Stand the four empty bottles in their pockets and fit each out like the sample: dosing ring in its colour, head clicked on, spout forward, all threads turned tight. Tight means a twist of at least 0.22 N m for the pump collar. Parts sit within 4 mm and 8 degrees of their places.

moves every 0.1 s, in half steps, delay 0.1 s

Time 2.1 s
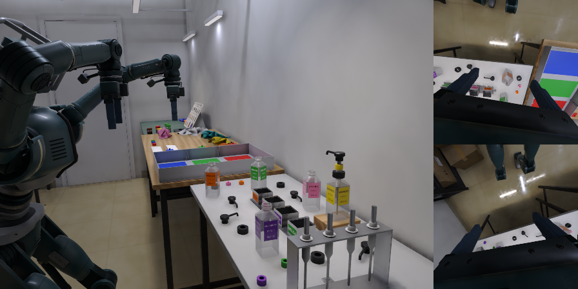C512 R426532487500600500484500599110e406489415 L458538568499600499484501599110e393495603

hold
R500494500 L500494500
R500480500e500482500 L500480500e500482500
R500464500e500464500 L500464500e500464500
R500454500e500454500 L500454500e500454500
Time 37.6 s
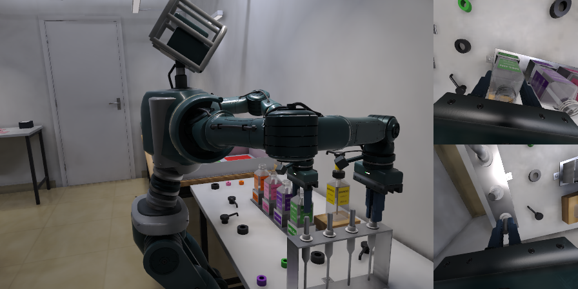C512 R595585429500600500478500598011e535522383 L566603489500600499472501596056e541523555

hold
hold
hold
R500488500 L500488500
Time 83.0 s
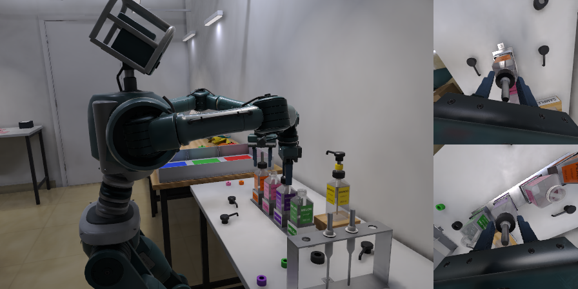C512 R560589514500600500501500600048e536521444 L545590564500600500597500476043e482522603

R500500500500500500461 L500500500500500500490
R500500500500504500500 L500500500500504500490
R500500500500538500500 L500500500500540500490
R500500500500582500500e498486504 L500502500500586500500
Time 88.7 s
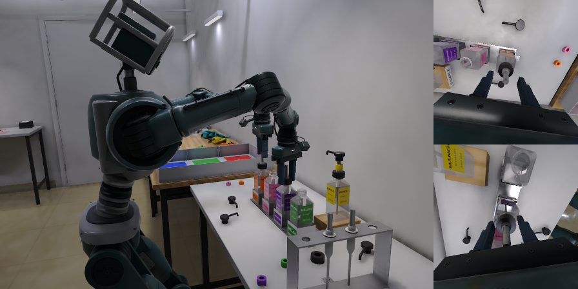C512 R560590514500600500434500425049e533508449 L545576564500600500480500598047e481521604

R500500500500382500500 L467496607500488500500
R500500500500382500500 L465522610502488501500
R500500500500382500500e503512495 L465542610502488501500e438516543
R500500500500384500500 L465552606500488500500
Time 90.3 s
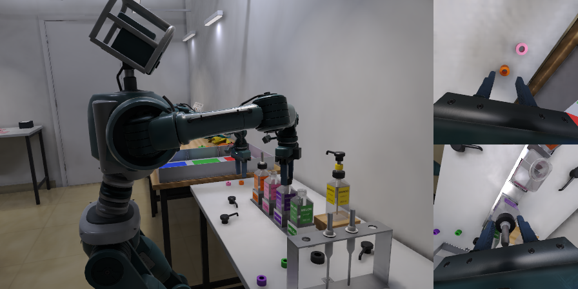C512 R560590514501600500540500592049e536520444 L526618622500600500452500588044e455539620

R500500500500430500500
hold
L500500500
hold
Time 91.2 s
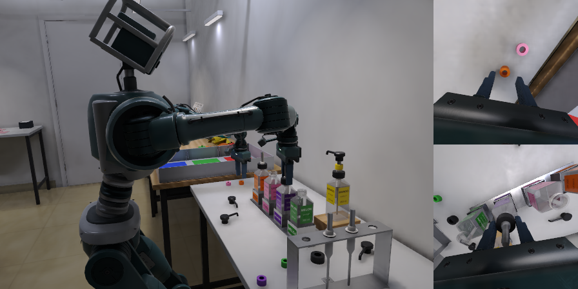C512 R560590514501600500488500599037e536522444 L526619622500600500452500588044e455539620

hold
hold
R500500500500524500500
R500502500500568500500
R500502500500600500500e498488504
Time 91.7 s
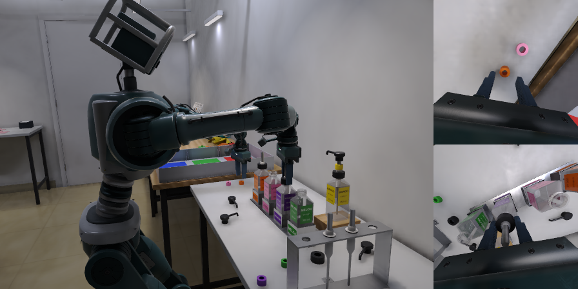C512 R560590514501600500495500600037e536521444 L526619622500600500452500588044e455539620

R500502500500608500500
R500502500500610500500
R499502502501610498500
R501502503501612498500
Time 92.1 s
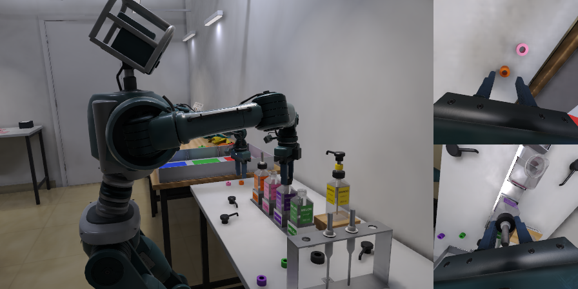C512 R560590514500600499565500576037e536519445 L526619622500600500452500588044e455539620

R501502503503612499500
R502502501503612499500e497484501
R502502501501612498500
R502502501501612498500
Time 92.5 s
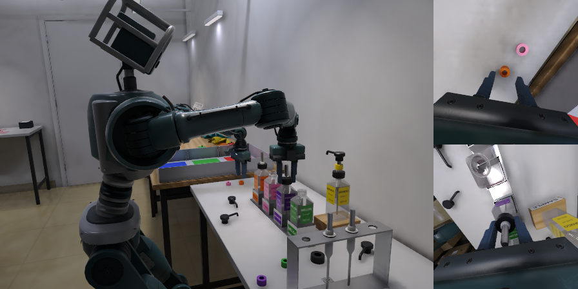C512 R560590514500600500600500506037e535517445 L526619622500600500452500588044e455539620

R502502501501612498500
R502502501501610498500
R502502501498612499500
R502502501498610499500
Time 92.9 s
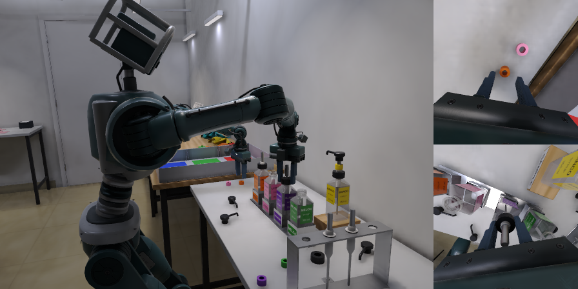C512 R560590514500600500572500431037e535515446 L526619622500600500452500588044e455539620

R503502499498610499500
R503502499500610500500e496482509
R500502500500610500500
R500502500498602499500
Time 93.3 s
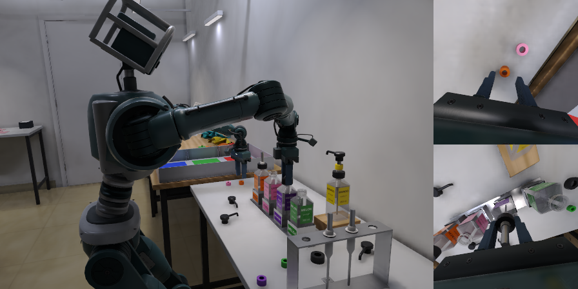C512 R560590514500600500500500400037e534512447 L526619622500600500452500588044e455539620

R500502500498586499500
R500502500500566500500
R500502500500550500500
R500502500500538500500
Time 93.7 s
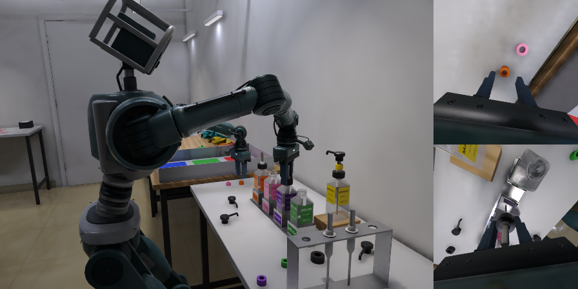C512 R560590514501600500441500420037e533509448 L526619622500600500452500588044e455539620

R500502500500530500500
R500502500500526500500
R500502500500524500500
R502502501500526500500
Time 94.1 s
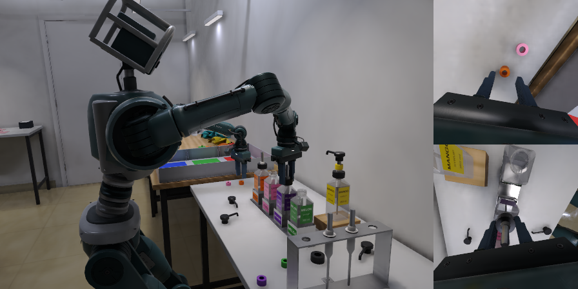C512 R560590514501600500423500436037e533508449 L526619622500600500452500588044e455539620

R502502501500526500500
R502502501502522501500
R502502501502516501500
R500500500500498500500
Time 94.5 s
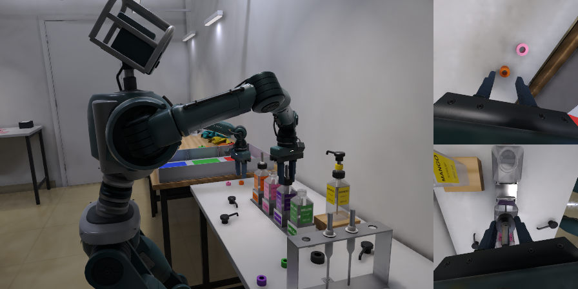C512 R560590514500600499414500449036e533508450 L526619622500600500452500588044e455539620

hold
hold
hold
hold
L501518498
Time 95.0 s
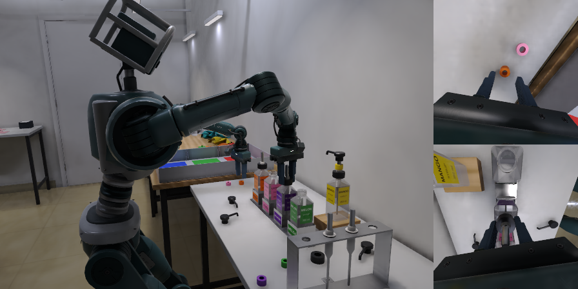C512 R560590514500600499414500449036e533508449 L526619622500600500452500588044e455539620

L500536496
L500544496
L499538497
L500522500
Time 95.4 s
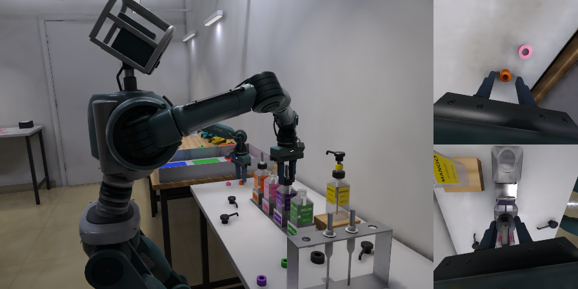C512 R560590514500600499414500449036e533508449 L526625621500600500452500588044e457542619

hold
hold
L500500500500500500460
L500500500500500500460
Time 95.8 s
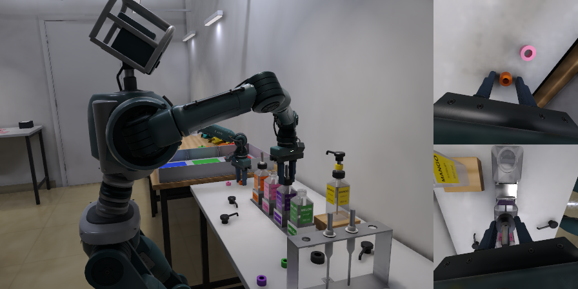C512 R560590514500600499414500449036e533508449 L526628621500600500452500588044e457543619

L500500500500500500460
L500500500500500500464
hold
hold
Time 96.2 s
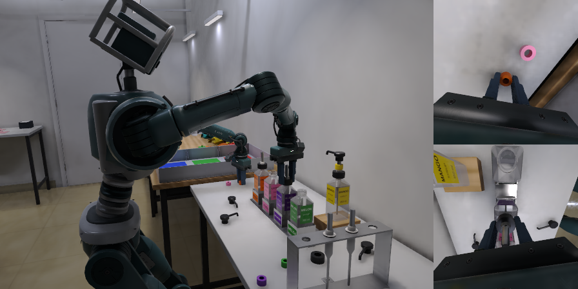C512 R560590514500600499414500449036e533508449 L526628621500600500452500588024e457543619

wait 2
R500500500500500500516
R500496500502500501500 L499496497
R500480500 L501478494
R500456500 L505456485
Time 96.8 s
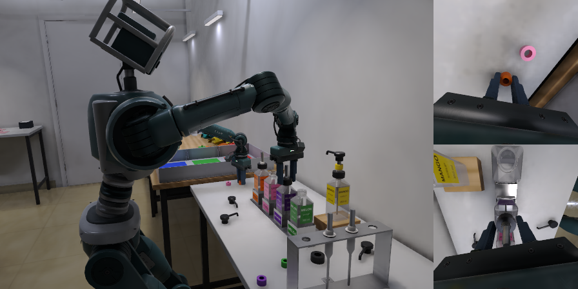C512 R560590514500600500414500449050e533508449 L526627621500600500452500588024e457543619

R500426500 L512430466
R498408495500500500492 L519414444
R486420464 L524406429
R474450431 L525408423
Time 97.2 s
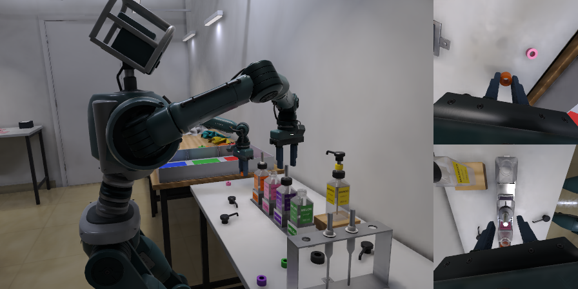C512 R559574513500600500414500449044e531501447 L529612612500600500452500588024e457538620

R466492407 L525408419
R461526398 L526408417e534462486
R460546395 L528412416e539462479
R461552398 L528414416e545460473
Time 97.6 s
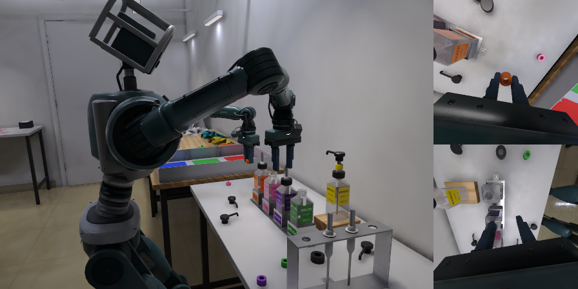C512 R552574493500600500414500449044e528495428 L535592595500600500453500588024e462530618

R460558400e484538403 L528416413
R462560401e483562395 L528416413
R464562402e477568397 L528420413
R462566401498500499500e467574401 L526432417
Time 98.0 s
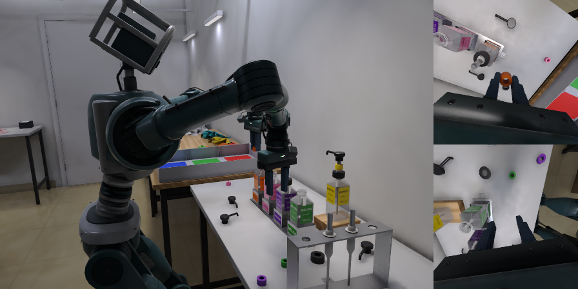C512 R544586472500600501414500449044e524502407 L540574577500600500453500588024e472522611

R463566403e456578404 L521452435
R465566404e445576412 L515476456
R465570404e433570415 L509490478
R465570409e427562426 L503496490
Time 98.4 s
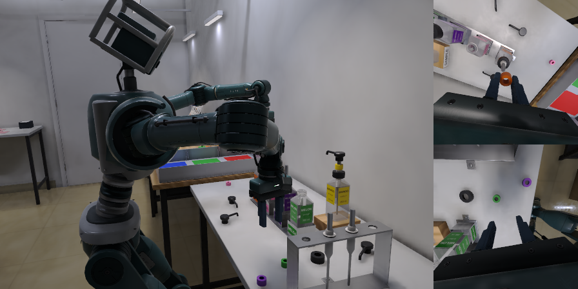C512 R536600452500600501414500448044e515519386 L545565565499600500453499588024e480517603

R466570412e428550442
R469568422e436536453
R477558442497502501500e453528470 Le500500500
R486540464
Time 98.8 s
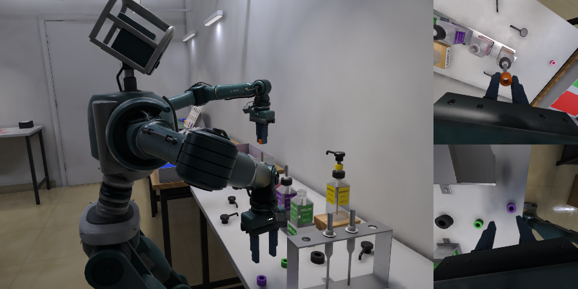C512 R529615434500600501414500448044e500529373 L545565564499600500453500588024e481517602

R494522481
hold
R500502500
hold
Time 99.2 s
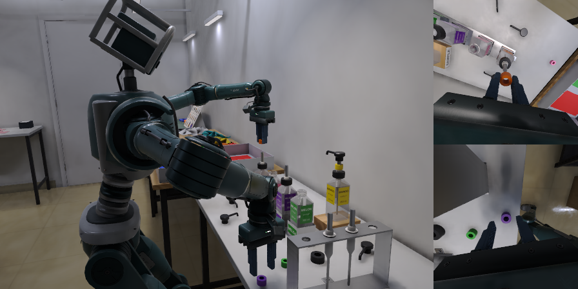C512 R528619431500600500414500449044e496532370 L545565564499600500453500588024e481516602

R500500500
hold
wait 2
R499518502 L501518498
R496536503 L502534496
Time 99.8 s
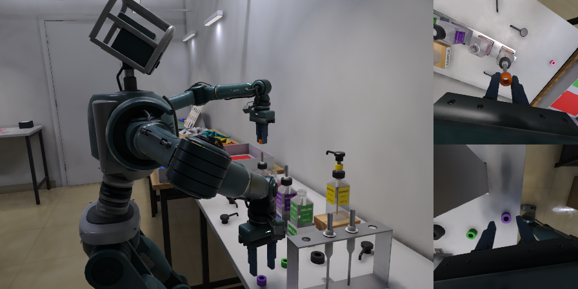C512 R528619431500600500414500449044e496532371 L545565564500600500453500588024e481516602

R497542501 L502540496
R500536500500500500460 L501532498
R500522500501500498460e503512504 L500528500
R500508500501500498462 L500528500
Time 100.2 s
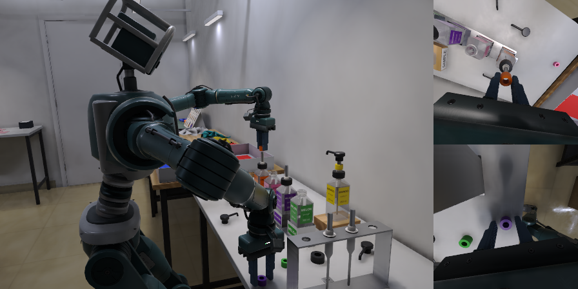C512 R527627431499600500414499449034e500533373 L545573564499600500453500588024e481520603

L500536500
R500498500 L500544500
L500542500
L500528500
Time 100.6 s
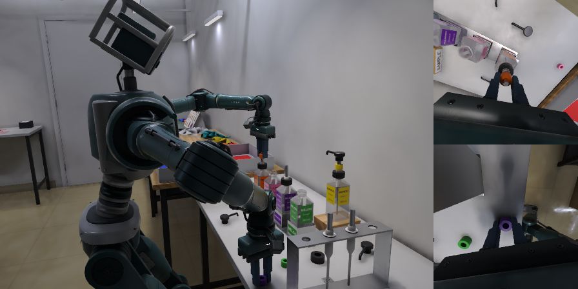C512 R527627431500600500414500449024e499534372 L545581564499600500453500588024e482523603

L500514500
hold
hold
L500500500500500500515
hold
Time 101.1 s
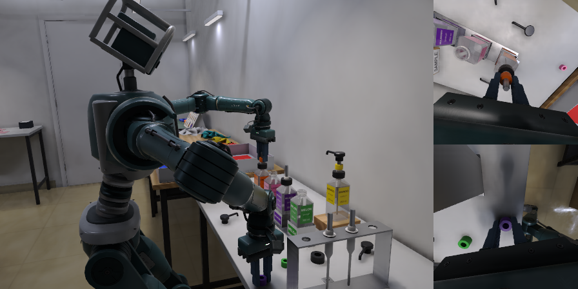C512 R527627431500600500414500449024e499534372 L545583564499600500453500588024e482525603

hold
hold
R500496500 L500496500
R501478503 L500480500
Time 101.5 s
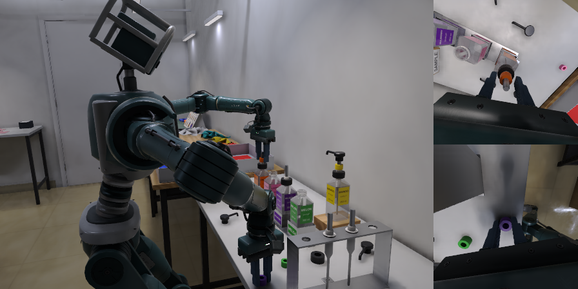C512 R527627431500600500414500449024e499534372 L545583564499600500453500588039e482525603

R505456512 L498460499500498500514
R513432533 L485442499500492500500
R520418555 L467440499498482499500
R527414571 L437474500499458497500
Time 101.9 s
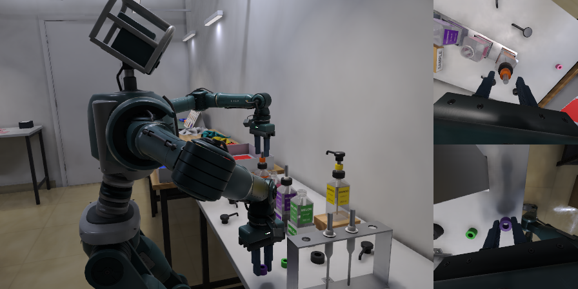C512 R529619434501600500414501449024e499533372 L544576563499600500450500587051e481522604

R533418581 L411520503500434500500
R534424588e573466561 L408558501500422500500
R535426591 L417580501500420500500
R537430592 L431594499497422501500
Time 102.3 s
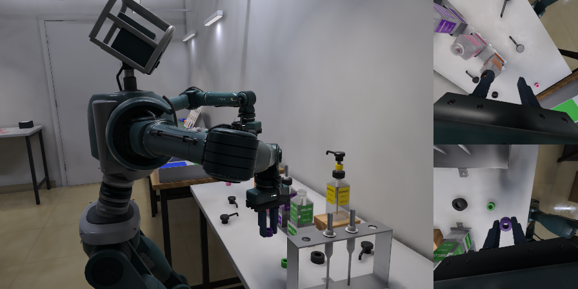C512 R535601451500600500414500449024e512528382 L528577564501600500419500559053e470522612

R538432595502500501500 L445604499497420501500
R537436597 L462606501500422500500e483538512
R539438597 L473604500500426500500
R539438597 L482590500498438499500
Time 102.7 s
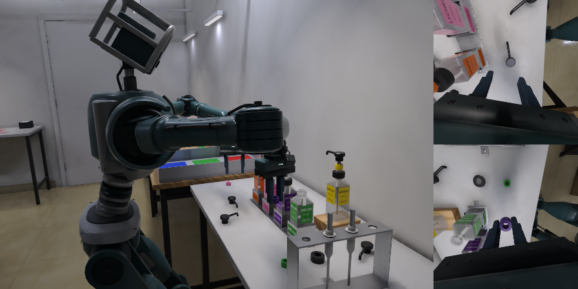C512 R543587471500600500414500449024e525521398 L515599563500600500400500505053e464530617

R539440597 L491574500498454499500
R540442600 L497548501500476500500
R540446600 L500528500500492500500
R539452597502498501500e512472602 L500512500
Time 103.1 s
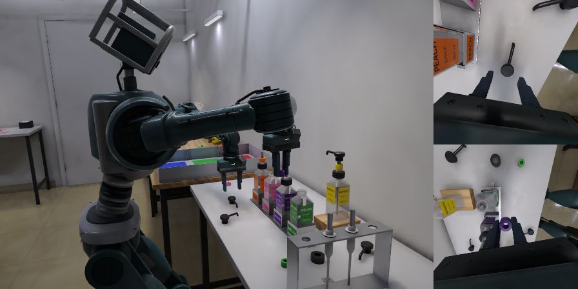C512 R551574492500600500414500449024e533515419 L513614563500600500404500471053e464538616

R537458592e506476601
R527476571e502492577 L500500500
R519492547
R513500524
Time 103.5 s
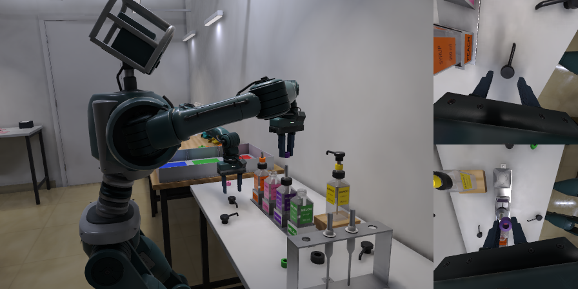C512 R558565511499600500414499448024e534511439 L513616563500600500404500471053e464538616

hold
R501500503
hold
hold
hold
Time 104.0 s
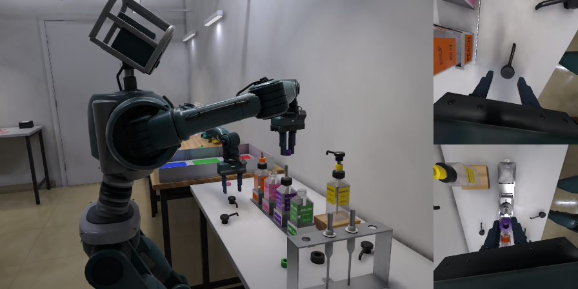C512 R560565514500600500414500448024e534512443 L513616563500600500404500471053e464538616

hold
R498518499 L496524498
R498536499 L493548496
R498542499 L495556497
R501534498 L498546499500500500460
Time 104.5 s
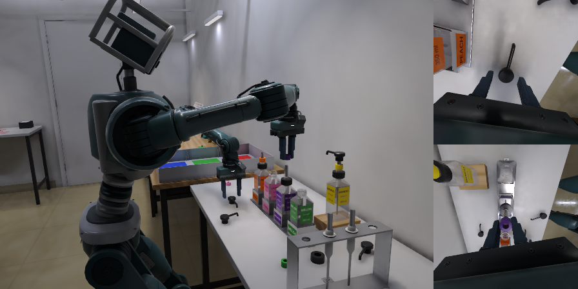C512 R560570514500600500414500448024e535513443 L512622563500600500404500471053e465541615

R500528500 L498528499500500500460
R500528500 L500510500500500500460
R500536500 L500500500500500500460
R500544500 L500500500500500500466
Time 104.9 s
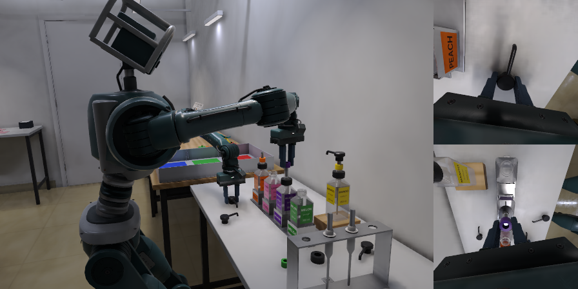C512 R560576514500600500414500448024e535516443 L512627563500600500404499471034e465544614

R500540500
R500528500 L500500500
R500514500
hold
